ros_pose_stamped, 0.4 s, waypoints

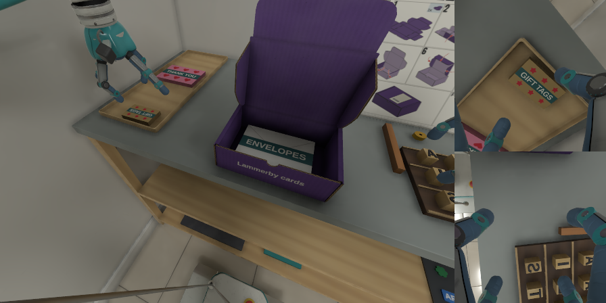R 412 -237 922, 14 26 -95, 70 -70 -9, 94, tips 0 -54 123, 54 0 123, 0 53 123, -54 0 123. L 425 373 910, 4 -1 -100, -100 2 -4, 67, tips 0 40 123, 96 0 109, 0 -40 123, -95 0 110. Base. Head 21 49. Camera 149 28 1126, 61 24 -76, 36 -93 0
right_pose: {position: {x: 0.4124, y: -0.2369, z: 0.9223}, orientation: {x: -0.916, y: -0.373, z: -0.117, w: 0.094}}
right_gripper: {position: 0.0935}
right_thumb: {thumb_x: 0.0000, thumb_y: -0.0538, thumb_z: 0.1230}
right_index: {index_x: 0.0541, index_y: 0.0000, index_z: 0.1232}
right_middle: {middle_x: 0.0000, middle_y: 0.0531, middle_z: 0.1228}
right_ring: {ring_x: -0.0536, ring_y: 0.0000, ring_z: 0.1231}
left_pose: {position: {x: 0.4249, y: 0.3734, z: 0.9104}, orientation: {x: -0.700, y: 0.714, z: -0.015, w: 0.011}}
left_gripper: {position: 0.0666}
left_thumb: {thumb_x: 0.0000, thumb_y: 0.0402, thumb_z: 0.1234}
left_index: {index_x: 0.0961, index_y: 0.0000, index_z: 0.1085}
left_middle: {middle_x: 0.0000, middle_y: -0.0398, middle_z: 0.1228}
left_ring: {ring_x: -0.0947, ring_y: 0.0000, ring_z: 0.1099}
base: {forward: 0.0000, left: 0.0000, turn_left: 0.000}
head: {pan: 0.371, tilt: 0.858}

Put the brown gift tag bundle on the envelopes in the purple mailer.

right_pose: {position: {x: 0.4121, y: -0.2371, z: 0.9223}, orientation: {x: -0.916, y: -0.373, z: -0.117, w: 0.094}}
right_thumb: {thumb_x: 0.0000, thumb_y: -0.0540, thumb_z: 0.1230}
right_index: {index_x: 0.0540, index_y: 0.0000, index_z: 0.1233}
right_middle: {middle_x: 0.0000, middle_y: 0.0535, middle_z: 0.1227}
right_ring: {ring_x: -0.0538, ring_y: 0.0000, ring_z: 0.1230}
left_pose: {position: {x: 0.4304, y: 0.3852, z: 0.9071}, orientation: {x: -0.700, y: 0.714, z: -0.002, w: 0.002}}
left_gripper: {position: 0.0670}
left_thumb: {thumb_x: 0.0000, thumb_y: 0.0405, thumb_z: 0.1226}
left_index: {index_x: 0.0966, index_y: 0.0000, index_z: 0.1089}
left_middle: {middle_x: 0.0000, middle_y: -0.0402, middle_z: 0.1228}
left_ring: {ring_x: -0.0966, ring_y: 0.0000, ring_z: 0.1080}
head: {pan: 0.373, tilt: 0.858}
